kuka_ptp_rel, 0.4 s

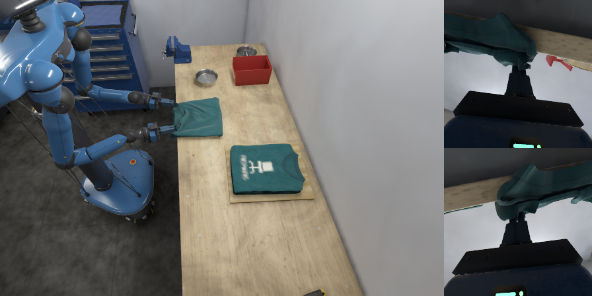R joints -22 -26 122 -47 -15 46, 476 -104 925, 98 18 -8, -18 98 -1, 5. L joints -21 -26 122 -33 -13 33, 480 96 926, 97 -23 -8, 23 97 0, 3. Torso joints 627. Base. Camera 597 -1021 1991, 10 57 -81, 99 -14 3

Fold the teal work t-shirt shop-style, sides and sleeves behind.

R: PTP_REL {A1 -0.88, A2 -1.15, A3 0.30, A4 -4.49, A5 -0.09, A6 4.57}
R: GRIP(5.8)
L: PTP_REL {A1 -0.87, A2 -1.18, A3 0.31, A4 -5.21, A5 0.21, A6 5.25}
L: GRIP(0.0)
